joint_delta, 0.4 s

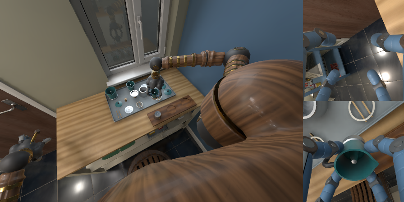R joints 67 84 -105 122 76 -80 -128, 550 -313 184, 1 0 -100, -99 -10 -1, 58, tips 0 -37 179, 39 0 178, 0 40 179, -38 0 178. L joints -68 -49 71 127 11 -73 120, 560 578 155, 59 40 -70, 28 -92 -29, 90, tips 0 55 179, 54 0 179, 0 -55 179, -54 0 179. Torso joints 467. Base. Head -29 57. Camera 97 -34 859, 48 -26 -84, -48 -88 0

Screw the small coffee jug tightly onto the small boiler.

R525515471616479497417485t500519491i474500488m500473488r525500488 L499500500499500500500501i500500500m500500500r500500500 B500500500
